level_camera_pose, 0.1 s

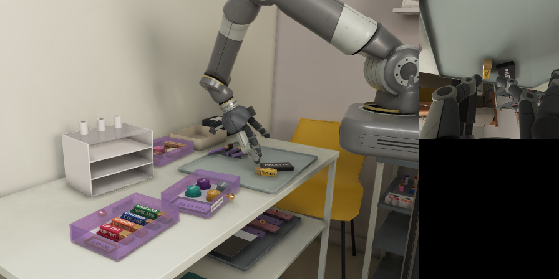R 161 385 1232, 51 86 -6, 24 -8 97, 30, tips 0 -28 176, 30 125 157, 0 26 178, -30 124 157. Base. Camera 460, 0 26 96, 100 -1 0
R540596558551586494524492597030t500500500i500500500m500500500r500500500 B500500500

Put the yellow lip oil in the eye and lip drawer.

R540598558551586495524492597030
